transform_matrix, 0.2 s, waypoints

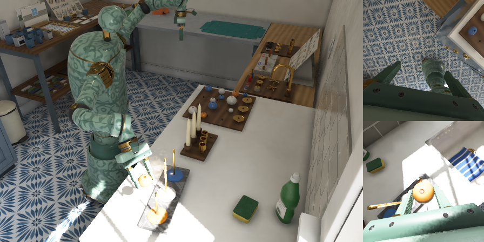R 343 -837 178, 38 -45 -81, -76 -65 1, 49. L 481 306 279, 0 0 -100, 0 -100 0, 110. Base. Camera 455 -1551 945, 1 81 -59, 100 -1 1
right matrix: 0.533 -0.758 0.377 0.343 -0.610 -0.653 -0.449 -0.837 0.587 0.009 -0.810 0.178; gripper: 0.049
left matrix: 1.000 0.003 0.004 0.481 0.003 -1.000 0.000 0.306 0.004 0.000 -1.000 0.279; gripper: 0.110
base: 0.000 0.000 0.000

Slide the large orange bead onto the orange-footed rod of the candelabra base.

right matrix: 0.527 -0.764 0.373 0.368 -0.614 -0.645 -0.454 -0.856 0.588 0.010 -0.809 0.177; gripper: 0.046
left matrix: 1.000 0.003 0.003 0.482 0.003 -1.000 0.000 0.306 0.003 0.000 -1.000 0.279
